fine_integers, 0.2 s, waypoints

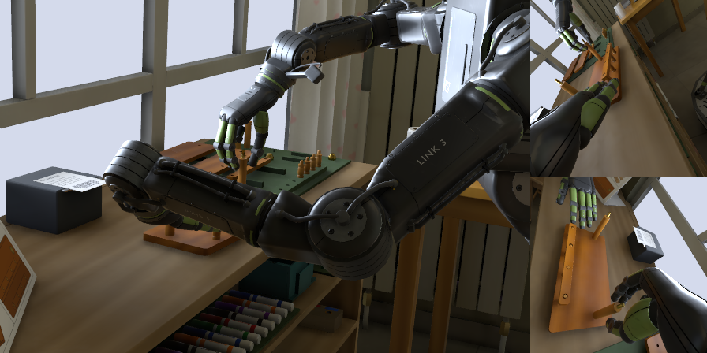R 410 -265 94, -1 -1 -100, 85 52 -1, 25, tips 14 27 125, 24 66 125, 7 66 125, -10 40 66, -21 39 59. L 489 58 7, -4 -16 -99, 24 96 -16, 29, tips 56 -104 74, 27 -143 97, 4 -153 102, -18 -145 97, -39 -122 87. Base. Camera 372 1247 469, 0 -97 -26, -100 -1 6
41009,-26519,9399,-15334,-27418,162,2466,1439,2672,12461,2373,6640,12516,655,6637,12550,-990,4015,6623,-2100,3882,5939,48874,5829,690,-3752,-30912,2491,2927,5554,-10392,7441,2677,-14328,9673,422,-15311,10156,-1759,-14523,9740,-3944,-12180,8685,0,0,0

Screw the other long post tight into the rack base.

41035,-26398,9371,-15207,-27473,156,2471,1458,2681,12463,2374,6633,12518,657,6629,12553,-1000,4002,6580,-2070,3874,5942,48748,5537,-1016,-3761,-30908,2484,2922,5566,-10376,7502,2689,-14248,9753,422,-15351,10237,-1759,-14496,9683,-3983,-12369,8380,-3,7,1
